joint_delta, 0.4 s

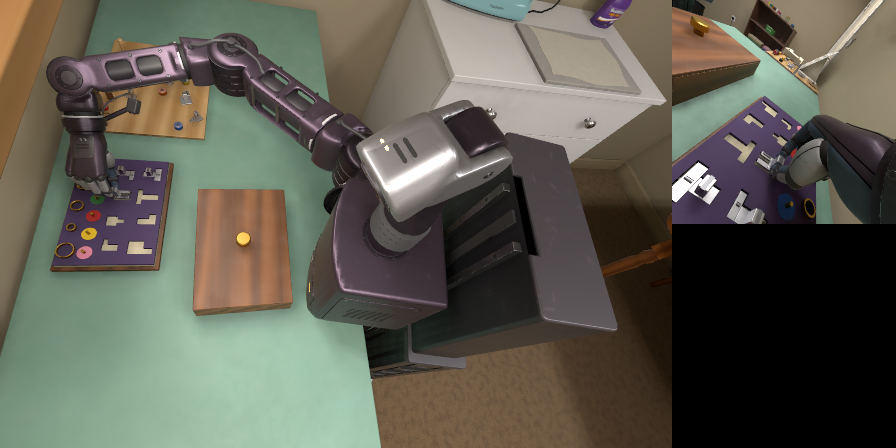R joints 89 39 -96 67 137 -78 -78, 522 -129 842, -11 11 -99, -17 98 13, 1, tips 13 29 104, 13 49 105, 6 37 59, -8 35 52, -18 34 47. Torso joints 525. Base. Camera 195 201 1490, -16 -47 -87, -97 -9 23

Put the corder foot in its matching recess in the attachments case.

R500497497500496499506499t500502499i500498499m500500500r500500500l500499500 B500500500
